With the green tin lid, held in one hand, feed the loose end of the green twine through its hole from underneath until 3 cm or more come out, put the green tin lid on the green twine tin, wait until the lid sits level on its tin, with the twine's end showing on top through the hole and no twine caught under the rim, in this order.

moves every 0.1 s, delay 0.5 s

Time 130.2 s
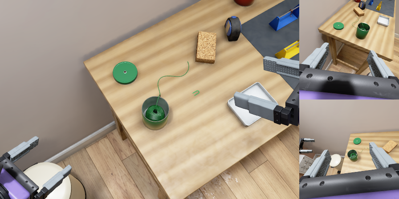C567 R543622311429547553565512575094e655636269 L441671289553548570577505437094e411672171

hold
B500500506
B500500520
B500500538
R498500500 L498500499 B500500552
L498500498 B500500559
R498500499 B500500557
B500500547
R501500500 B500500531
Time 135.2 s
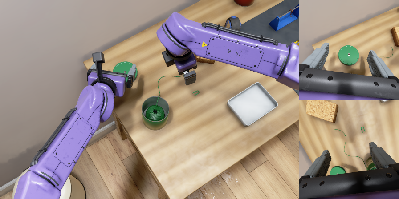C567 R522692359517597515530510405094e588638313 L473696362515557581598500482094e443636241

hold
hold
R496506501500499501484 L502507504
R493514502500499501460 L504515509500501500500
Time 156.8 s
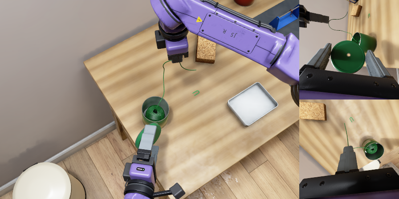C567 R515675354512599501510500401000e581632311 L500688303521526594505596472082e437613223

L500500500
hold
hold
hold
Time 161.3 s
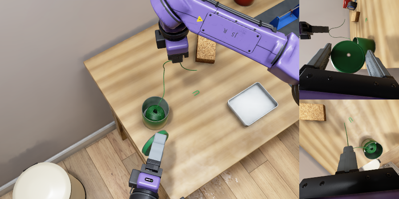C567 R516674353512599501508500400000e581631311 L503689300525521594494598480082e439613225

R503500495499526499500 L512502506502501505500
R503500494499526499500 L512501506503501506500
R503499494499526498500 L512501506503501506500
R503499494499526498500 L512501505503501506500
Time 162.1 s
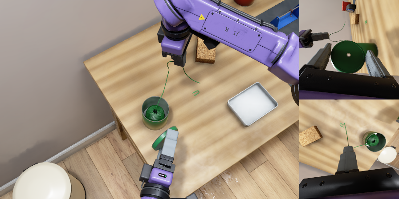C567 R517674350513599493459499409000e582633312 L510690304525519595483597485082e448613232

R502500497499514499500 L506500504
R501500498499510500500 L504501502501501502500
R500500499500506500500 L502500501
L501500500500500501500
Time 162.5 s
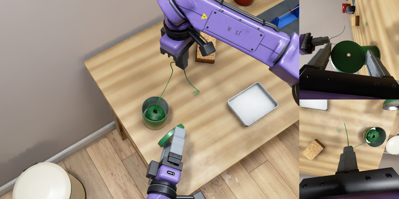C567 R519674348512599488431500428000e583634312 L514690306526518595476596488082e454614235

hold
hold
hold
hold
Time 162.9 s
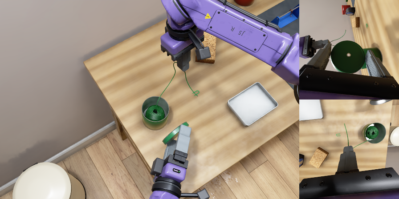C567 R519674347511598486420500440000e584635312 L516691307526517595473596490082e456614236

hold
hold
hold
hold
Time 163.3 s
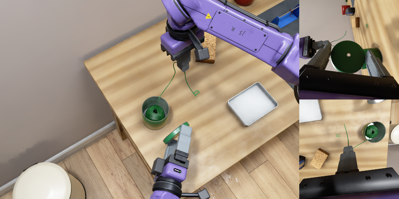C567 R519674347510598486419500442000e584635312 L517691307526517595472596490082e456614236

hold
hold
hold
hold
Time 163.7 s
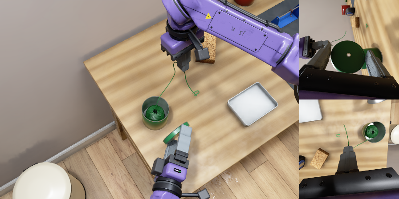C567 R519674347510598486419500442000e584635312 L517691307526517595472596490082e456614236

hold
hold
hold
hold
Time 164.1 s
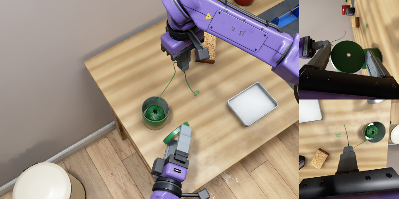C567 R519674347510598486419500442000e584635312 L517691307526517595472596490082e456614236

hold
hold
hold
hold
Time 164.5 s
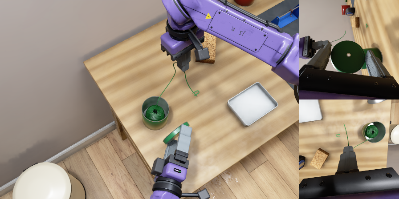C567 R519674347510598486419500442000e584635312 L517691307526517595472596490082e456614236

hold
hold
hold
hold
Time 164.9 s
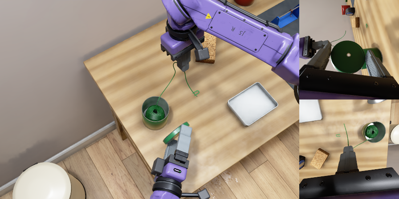C567 R519674347510598486419500442000e584635312 L517691307526517595472596490082e456614236

hold
hold
hold
hold
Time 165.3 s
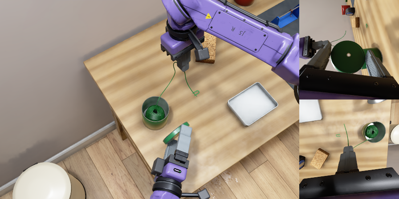C567 R519674347510598486419500442000e584635312 L517691307526517595472596490082e456614236

hold
hold
hold
hold
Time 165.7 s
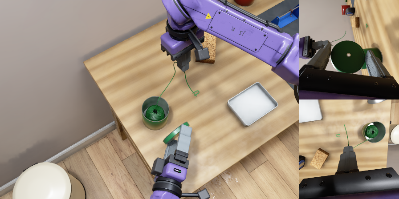C567 R519674347510598486419500442000e584635312 L517691307526517595472596490082e456614236

hold
hold
hold
hold
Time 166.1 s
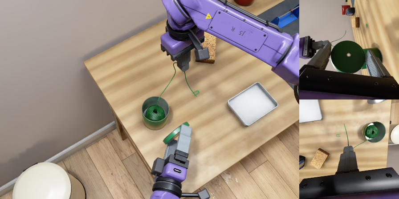C567 R519674347510598486419500442000e584635312 L517691307526517595472596490082e456614236

hold
hold
hold
hold
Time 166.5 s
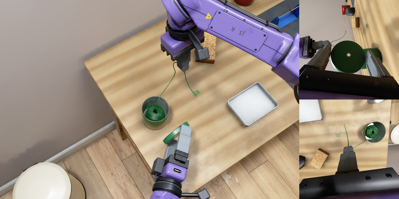C567 R519674347510598486419500442000e584635312 L517691307526517595472596490082e456614236

hold
hold
hold
hold
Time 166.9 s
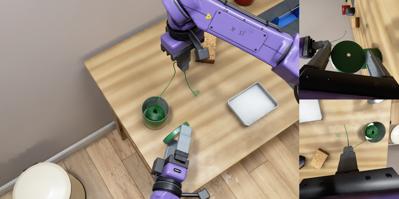C567 R519674347510598486419500442000e584635312 L517691307526517595472596490082e456614236

hold
hold
hold
hold
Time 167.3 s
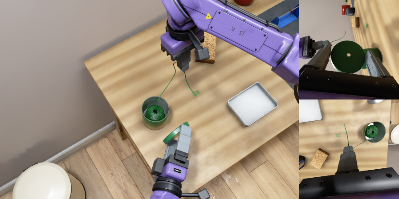C567 R519674347510598486419500442000e584635312 L517691307526517595472596490082e456614236

hold
hold
hold
hold
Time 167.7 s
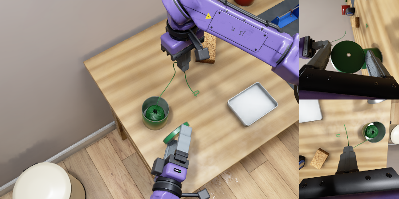C567 R519674347510598486419500442000e584635312 L517691307526517595472596490082e456614236

hold
hold
hold
hold
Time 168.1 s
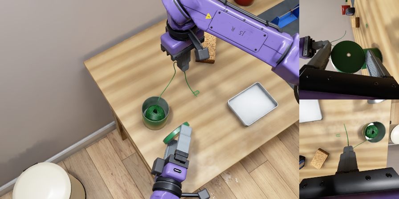C567 R519674347510598486419500442000e584635312 L517691307526517595472596490082e456614236

hold
hold
hold
hold
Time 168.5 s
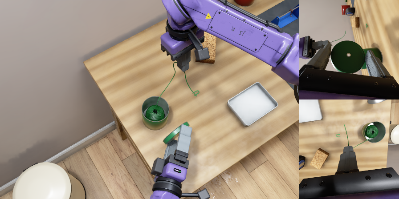C567 R519674347510598486419500442000e584635312 L517691307526517595472596490082e456614236

hold
hold
hold
hold
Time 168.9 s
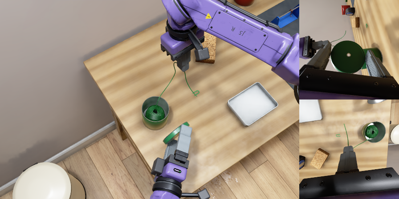C567 R519674347510598486419500442000e584635312 L517691307526517595472596490082e456614236

hold
hold
hold
hold
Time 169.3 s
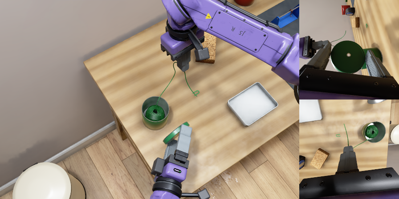C567 R519674347510598486419500442000e584635312 L517691307526517595472596490082e456614236

hold
hold
hold
hold
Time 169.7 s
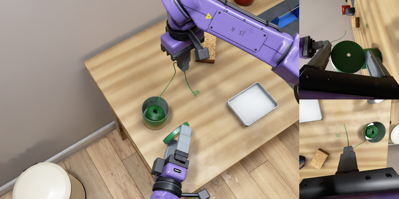C567 R519674347510598486419500442000e584635312 L517691307526517595472596490082e456614236

hold
hold
hold
L503501504501500504500
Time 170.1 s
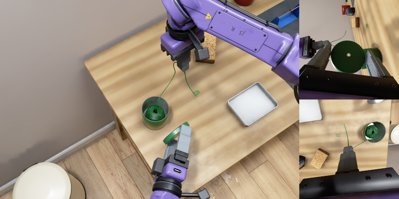C567 R519674347510598486419500442000e584635312 L517691307526517595472596490082e456614236

L507503508503500508500
L513505515505501515500
L517507520506501520500
L520508524506501523500e533508514
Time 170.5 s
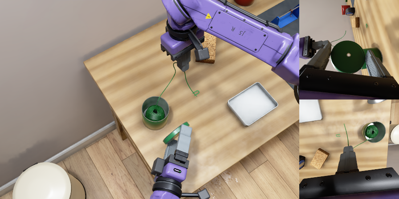C567 R519674347510598486419500442000e584635312 L517691307526517595472596490082e456614236

L522508526506500523500e522517516
L522508527506500519500e509525517
L521507528505500515500e501530517
L519506527503501512500e498530515
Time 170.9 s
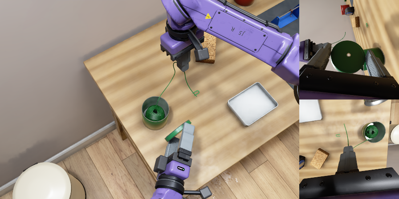C567 R519674347510598486419500442000e584635312 L519691309525517596464593493082e461614238

L517505526502501510500e498527513
L512502523502501507500e497522509
L507499520e494517506
L502497516501500502500e491514504
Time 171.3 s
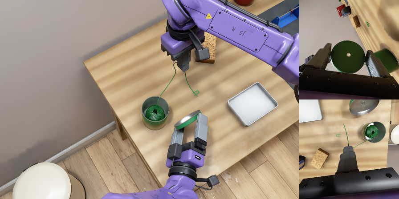C567 R519674347510598486419500442000e584635312 L526694318521515597441581500082e470618243

L498495514e490510502
L497496510e492507501
L498497508
L499498504
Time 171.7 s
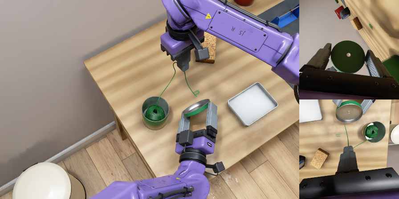C567 R519674347510598486419500442000e584635312 L532696328519514597431572503082e469629248

hold
hold
hold
hold
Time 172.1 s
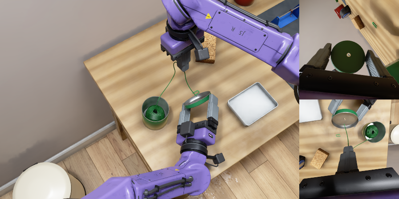C567 R519674347510598486419500442000e584635312 L532695333519514597430571504082e467632249

hold
hold
hold
hold
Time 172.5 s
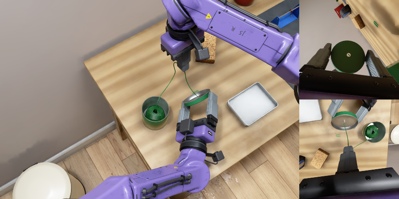C567 R519674347510598486419500442000e584635312 L532695334519514597430571504082e466632249

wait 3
L500500502
L500500504
L500500505
L499499505
L498498505
L497498504
L496498504
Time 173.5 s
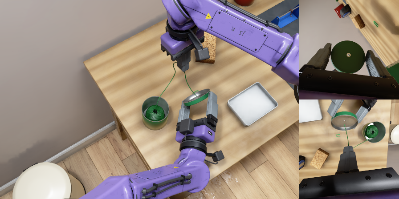C567 R519674347510598486419500442000e584635312 L532694334519514597430571504082e466632249

L495499504
L494498506
L494498507
L493497507
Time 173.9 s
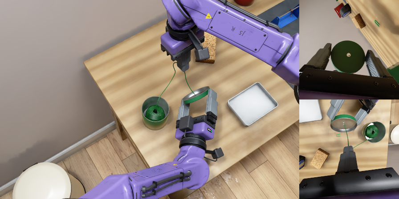C567 R519674347510598486419500442000e584635312 L532694336519514597430571504082e466633249

L493498506
L495498504
hold
hold
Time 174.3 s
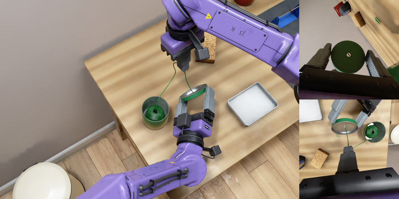C567 R519674347510598486419500442000e584635312 L530694338519514597430571504082e465633249

hold
hold
L500500500
hold
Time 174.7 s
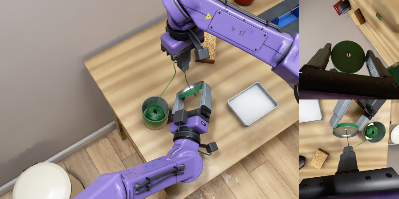C567 R519674347510598486419500442000e584635312 L528693340519514597430571504082e464633249

hold
hold
hold
hold
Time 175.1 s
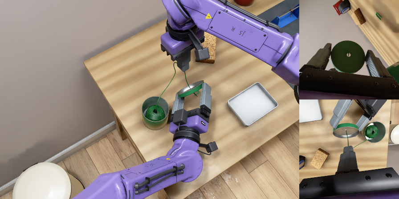C567 R519674347510598486419500442000e584635312 L528693340519514597430571504082e464633249

hold
hold
hold
hold
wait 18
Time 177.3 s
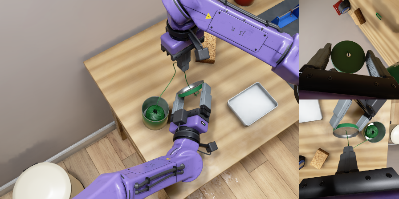C567 R519674347510598486419500442000e584635312 L528693340519514597430571504082e464633249

hold
hold
hold
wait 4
R502501498
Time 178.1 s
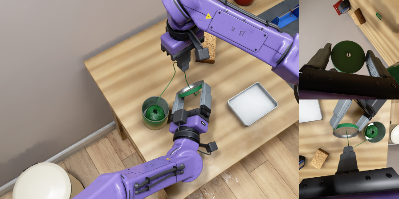C567 R519674347510598486419500442000e584635312 L528693340519514597430571504082e464633249

R504503496
R506506493
R508509491
R508512490
R509514491
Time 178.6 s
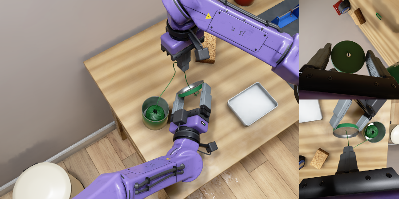C567 R519674347510598486419500442000e584635312 L528693340519514597430571504082e464633249

R508515493499499499500 L502501500498500498500
R508516497498498498500 L505502501496500496500
R508517501496497497500 L508503501494500493500
R509518505495496496500 L511505501492500491500
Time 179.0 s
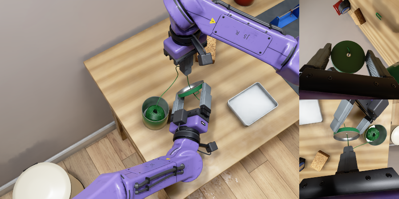C567 R521676345510598486419500442000e587636313 L528693340519514597430571504082e464633249

R509521507495495496500 L512508502490500489500
R509524507495495495500 L513510502488500487500
R509527506494495495500 L512513501487501486500
R508529505494494495500 L511514501487501486500
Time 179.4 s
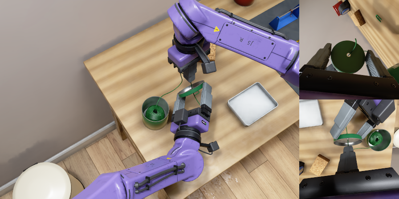C567 R525682343512598484420500440000e592640313 L529694340520517597433574501082e463634249

R508530503494494495500 L508515501488500486500
R508530502495494495500 L507516500488500487500
R507529500495495495500 L506517500489500487500
R506527498495495495500 L505517500489500488500
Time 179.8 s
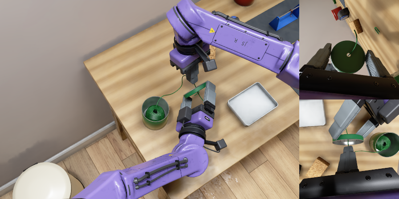C567 R528690345519596479424500435000e589642314 L534697341523526594444582490082e462637250

R505523497496496496500 L503514500491500490500
R504516498497497497500 L502511500494500493500
R502509499 L501506499
hold
